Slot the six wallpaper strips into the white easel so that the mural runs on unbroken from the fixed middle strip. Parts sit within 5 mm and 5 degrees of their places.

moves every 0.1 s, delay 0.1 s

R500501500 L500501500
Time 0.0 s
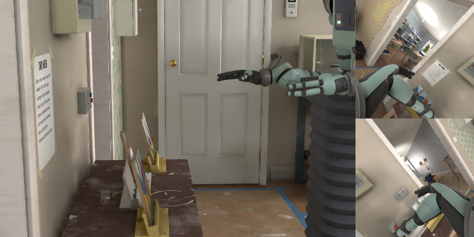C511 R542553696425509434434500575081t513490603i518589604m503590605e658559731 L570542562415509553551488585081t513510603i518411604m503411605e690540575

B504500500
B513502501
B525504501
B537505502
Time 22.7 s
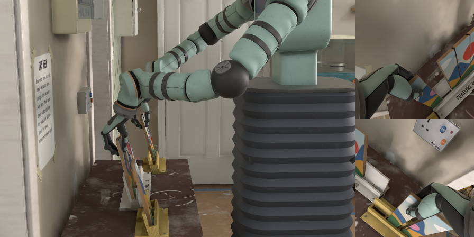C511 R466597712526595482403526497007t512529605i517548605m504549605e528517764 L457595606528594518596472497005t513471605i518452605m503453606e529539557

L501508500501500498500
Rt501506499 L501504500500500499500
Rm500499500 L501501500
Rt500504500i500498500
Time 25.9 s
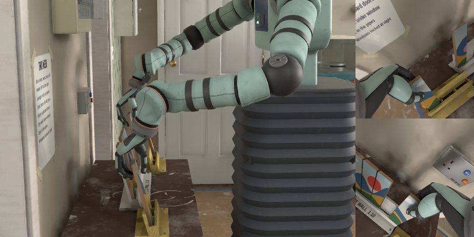C511 R457588679525595483403525496006t512529605i518548605m504548605e512520746 L472597560524593526596474504020t513477604i518444605m503445606e554534532

hold
hold
R498502501500499499500 Lt500495500i500505500m501506499
R495503501499498498500
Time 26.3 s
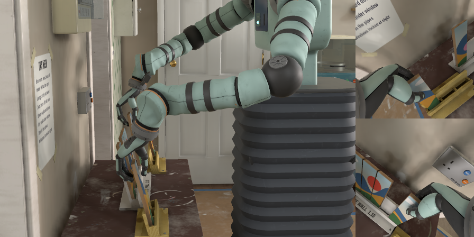C511 R457588679525595483403525496006t512529605i518548605m504548605e512520745 L472597559524593526597474504020t513477604i518445605m503445606e554534532

R494504500 Li500505500m500506500
R494505500 Lt500496500i500506500m500505500
R495506501500500500500 Lt500496500i500505500m500505500
R497506500 Lt500496500i500506500m500506500
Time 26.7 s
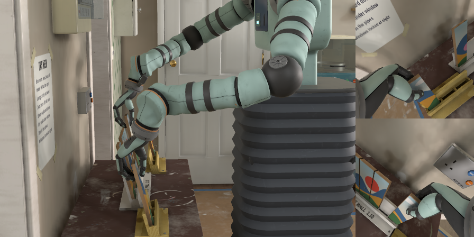C511 R454590680528594482404527494006t512529605i518548605m504548605e511521743 L472597559524593526597474504008t513472604i518451606m503452606e554534532

R499507500 Lt500501500i500505500m500500499
R501509501 Lt500495499i500503499m500501499
R503510500500500499500
R503510500 Lt501492498i500503498m500503499
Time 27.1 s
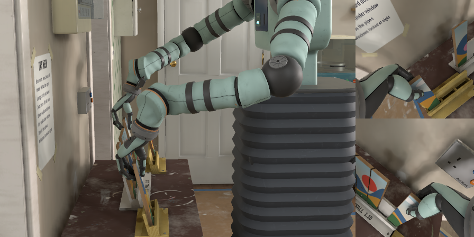C511 R454594680528594482404527494006t512529605i518548605m504548605e511523742 L472597559524593526597474504006t513472605i518454606m503453605e554534532

R502509500500500498500
R501507500500500498500
R500504501
hold
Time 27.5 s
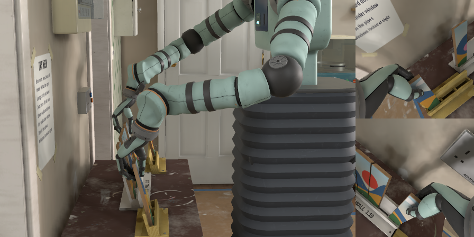C511 R454597679531594482405530494006t512529605i518548605m504548605e511524740 L472597559524593526597474504005t513471605i518453606m503453605e554534532

hold
R502502500t500503499i500499500m500499500 L500493501
Rt500501500 L499485500
Rt500499500i500501500m500501500 L499480500
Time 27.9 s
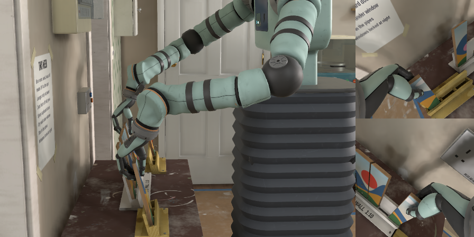C511 R454597679530594482405530494006t512529605i518548605m504548605e511524740 L472596560524593526597474504005t513471605i518453606m503453605e554534532

R501500501t500498500i500502500m500501500 L499478501
R499494501t500498500i500503500m500503500 L498476508
R496485500t500497500i500503500m500503500 L497475517
R494474500t500494500i500506500m500506500 L497482532
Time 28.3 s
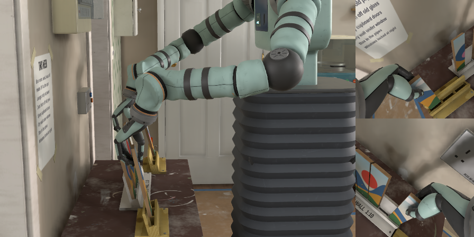C511 R454595679531594482405530494010t512527605i518550605m504550605e510522741 L471585562524594526597474504005t513471605i518453606m503453605e552529529

R493467502t500499500i500502500m500502500 L498491545
R495470509t500497500i500503500m500504500 L498497551
R499478520 L498499552e484516521
R504486534499500500500t500499500 L499500553
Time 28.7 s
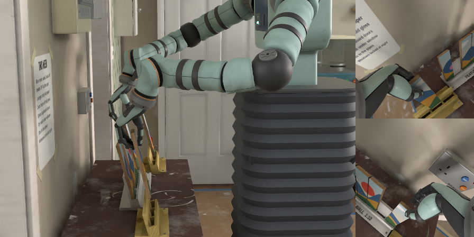C511 R451583682530594482405530494017t512524605i518554605m503554605e509515746 L470581581524594526597474504005t513471605i518453606m503453605e546534536

R509492545498501501500 L499501554
R511496551498502501500 L499501553
R512497552498502501500 L499501553
R512498551498501501500 L498501553
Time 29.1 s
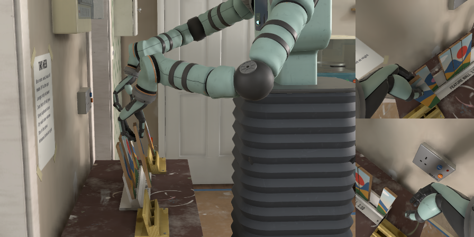C511 R454579702529594479404528495019t512523605i518555605m503556605e520510761 L469582604524594526596474504005t513471605i518453606m503453605e537539548

R512500550499501501500 L498501553501500501500
R513506546499501501500 L499500552
R513513539498501501500e520493516 L499500552
R512521525499501501500 L499501552
